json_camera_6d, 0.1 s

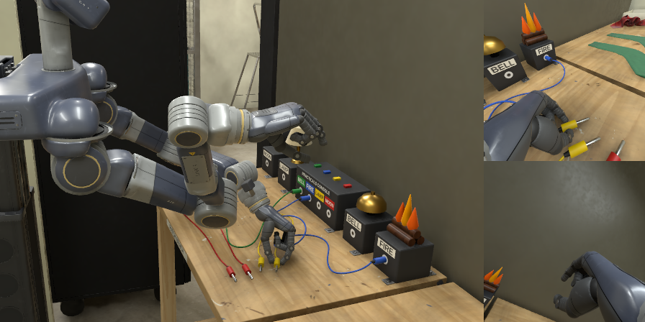R 129 -23 945, 69 62 37, 69 -71 -10, 15, tips 15 26 124, 15 68 125, 6 44 74, -10 40 66, -21 39 60. L 88 247 1301, -10 98 -18, -99 -9 9, 3, tips 16 -34 123, 16 -61 124, 6 -44 66, -10 -41 60, -21 -41 54. Base. Camera 676, 2 -94 -33
{"right": {"position": [0.129, -0.023, 0.945], "rotation": [-0.203, -0.328, 0.923, 0.692, -0.715, -0.101], "gripper": 0.015, "thumb": [0.015, 0.026, 0.124], "index": [0.015, 0.068, 0.125], "middle": [0.006, 0.044, 0.074], "ring": [-0.010, 0.040, 0.066], "little": [-0.021, 0.039, 0.060]}, "left": {"position": [0.088, 0.247, 1.301], "rotation": [-0.070, -0.184, -0.980, -0.992, -0.089, 0.087], "gripper": 0.003, "thumb": [0.016, -0.034, 0.123], "index": [0.016, -0.061, 0.124], "middle": [0.006, -0.044, 0.066], "ring": [-0.010, -0.041, 0.060], "little": [-0.021, -0.041, 0.054]}, "base": [0.000, 0.000, 0.000]}

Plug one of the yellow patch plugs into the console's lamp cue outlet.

{"right": {"position": [0.128, -0.023, 0.945], "rotation": [-0.203, -0.327, 0.923, 0.692, -0.715, -0.101], "gripper": 0.014, "thumb": [0.015, 0.026, 0.124], "index": [0.015, 0.068, 0.125], "middle": [0.006, 0.043, 0.074], "ring": [-0.010, 0.040, 0.066], "little": [-0.021, 0.039, 0.060]}, "left": {"position": [0.091, 0.241, 1.290], "rotation": [-0.031, -0.183, -0.983, -0.996, -0.076, 0.046], "gripper": 0.000, "thumb": [0.016, -0.037, 0.122], "index": [0.016, -0.058, 0.123], "middle": [0.006, -0.045, 0.065], "ring": [-0.010, -0.042, 0.058], "little": [-0.021, -0.041, 0.053]}, "base": [0.000, 0.000, 0.000]}
